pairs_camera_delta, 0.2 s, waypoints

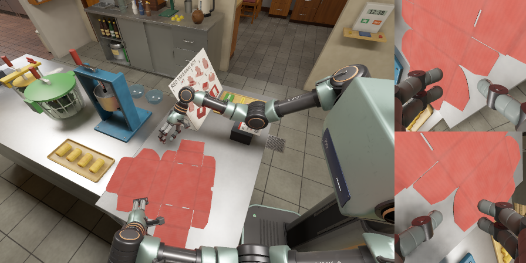R -141 37 883, -42 85 32, -55 5 -83, 40, tips 0 -29 145, 12 28 147, -12 28 147. L -193 291 671, -10 5 99, 14 99 -3, 40, tips 0 29 145, 12 -28 146, -12 -28 146. Base. Camera 796, -1 -65 -76

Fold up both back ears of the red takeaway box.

R: position x=+1 y=+32 z=+38 rotation rx=-0.2 ry=-7.3 rz=-8.8 thumb thumb_x=+0 thumb_y=+0 thumb_z=+1 index index_x=+0 index_y=+0 index_z=+0 middle middle_x=+0 middle_y=+0 middle_z=+0 | L: position x=+1 y=+28 z=+41 thumb thumb_x=+0 thumb_y=+0 thumb_z=+0 index index_x=+0 index_y=+0 index_z=+0 middle middle_x=+0 middle_y=+0 middle_z=+0 | base forward=+0 left=+1 turn_left=+0.0
